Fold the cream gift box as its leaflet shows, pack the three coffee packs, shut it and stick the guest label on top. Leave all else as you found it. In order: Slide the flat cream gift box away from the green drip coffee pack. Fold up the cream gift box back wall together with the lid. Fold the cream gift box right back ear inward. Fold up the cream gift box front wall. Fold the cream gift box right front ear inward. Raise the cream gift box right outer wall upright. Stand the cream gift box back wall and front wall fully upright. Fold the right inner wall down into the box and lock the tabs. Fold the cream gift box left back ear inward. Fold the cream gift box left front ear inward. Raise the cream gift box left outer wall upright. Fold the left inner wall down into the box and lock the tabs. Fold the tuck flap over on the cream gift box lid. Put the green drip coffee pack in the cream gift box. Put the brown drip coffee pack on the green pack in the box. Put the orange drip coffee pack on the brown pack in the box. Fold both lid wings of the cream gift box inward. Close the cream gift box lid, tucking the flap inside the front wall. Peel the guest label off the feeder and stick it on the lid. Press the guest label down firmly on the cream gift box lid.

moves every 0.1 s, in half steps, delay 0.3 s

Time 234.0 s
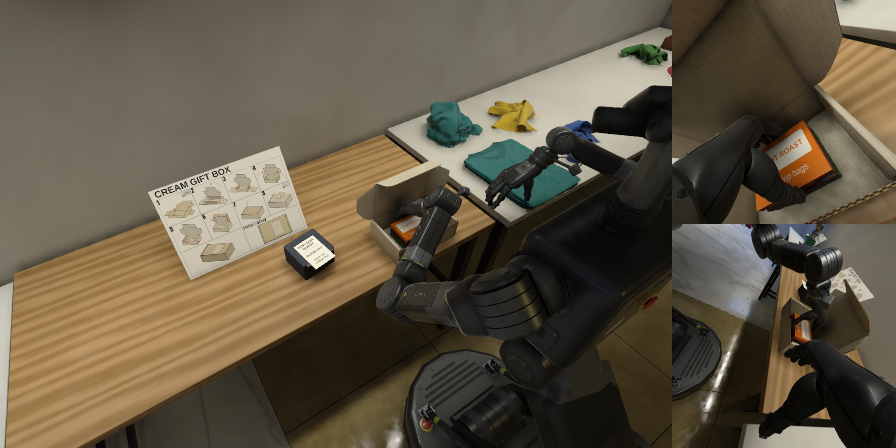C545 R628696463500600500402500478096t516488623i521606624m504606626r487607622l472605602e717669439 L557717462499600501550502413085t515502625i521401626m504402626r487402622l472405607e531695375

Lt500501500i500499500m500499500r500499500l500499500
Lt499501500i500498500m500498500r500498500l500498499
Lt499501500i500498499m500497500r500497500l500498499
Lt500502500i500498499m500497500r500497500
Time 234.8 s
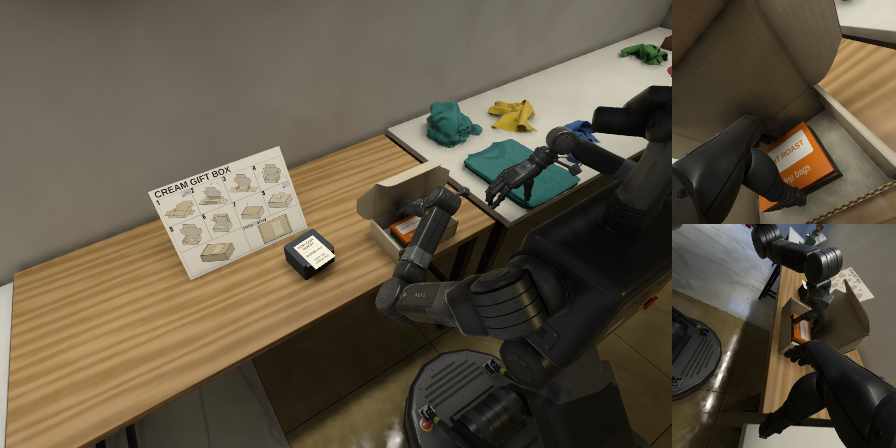C545 R628696463500600500402500478096t516488623i521606624m504606626r487607622l472605602e717669439 L557717462499600501550502413092t515506624i521400626m504398626r487398622l472402605e531695375

Ll499497498
Ll499499499
hold
hold
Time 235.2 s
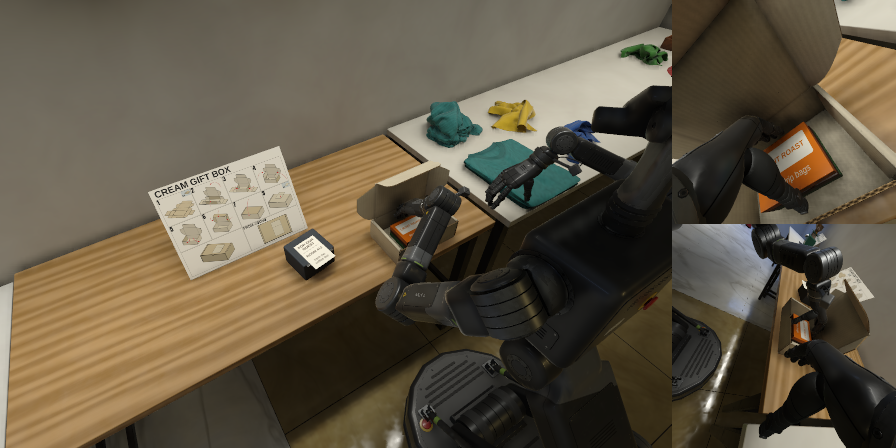C545 R628696463500600500402500478096t516488623i521606624m504606626r487607622l472605602e717669439 L557717462499600501550502413096t515512623i521397625m504394626r487393622l473396603e531695375

L498484499
L498454499
L505434491
L515434474e490482517
L521448459e478478510
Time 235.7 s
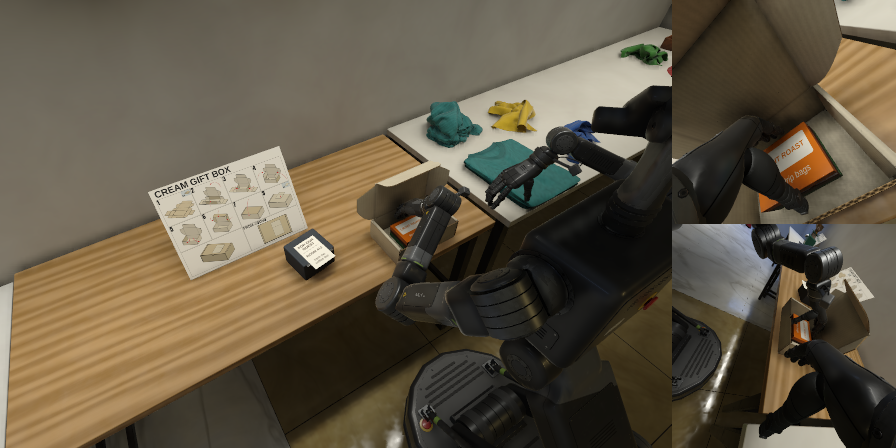C545 R628696463500600500402500478096t516488623i521606624m504606626r487607622l472605602e717669439 L557717462499600501550502413096t515512623i521397625m504394626r487393622l473399604e531695375

L526464450e467474506
L526476450e467474506
L522484457e471476507
L514488471e481480505
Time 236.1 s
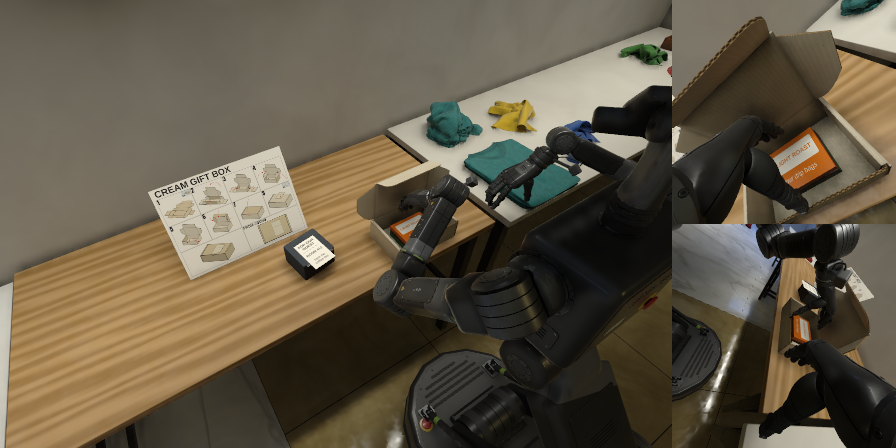C545 R628696463500600500402500478096t516488623i521606624m504606626r487607622l472605602e717669439 L560704457499600502550502413096t515512623i521397625m504394626r487393622l473399604e527690379

L506494485
hold
hold
hold
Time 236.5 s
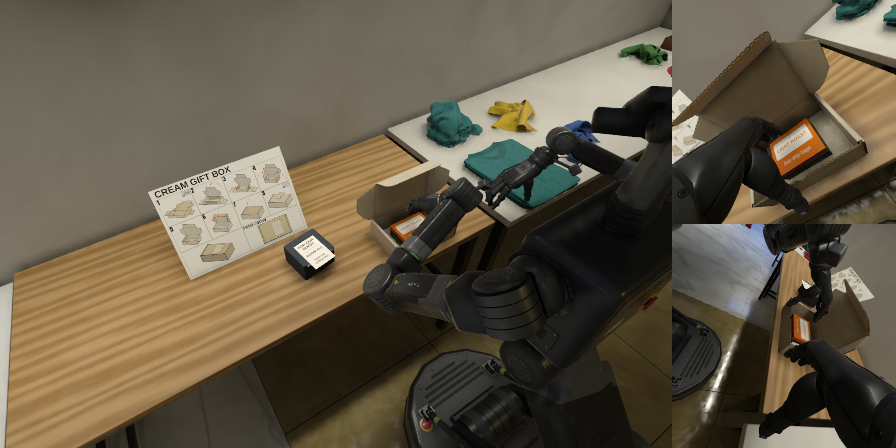C545 R628696463500600500402500478096t516488623i521606624m504606626r487607622l472605602e717669439 L564701449499600502550502413096t515512623i521397625m504394626r487393622l473399604e522686379

hold
Re511478504
Re520456509
Re521446512
Re517448510
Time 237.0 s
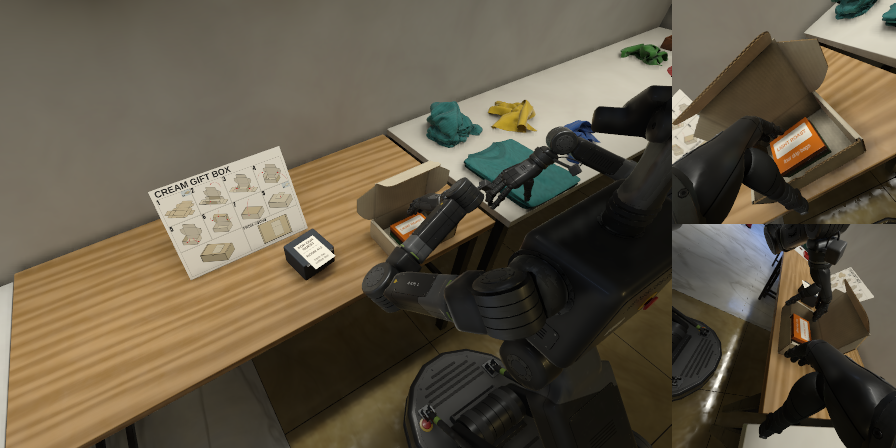C545 R628696463500600500402500478096t516488623i521606624m504606626r487607622l472605602e717669439 L564701449499600501550502413096t515512623i521397625m504394626r487393622l473399604e523686379

R496496502498506503500t499504501i500496501m500495499r500495500l500497502e516454504 L488494493504498498500t500496501i500503500m500504499r500504500l500505503
R491494508490520513500t499510501i500490501m500490499r500490500l501493504e520466493 L462488478511496488500t500490501i500509500m500510499r500510500l500510504
R484492512485534522500t500511501i500488501m500488500r500488500l501491505 L437484462518496480500t500488501i500509500m500512500r500511499l500511504
R479492516481542526500t500513500i500488500m500487500r500488500l500491504 L417482451521494475500t500487500i501507499m500513500r500510499l500507503
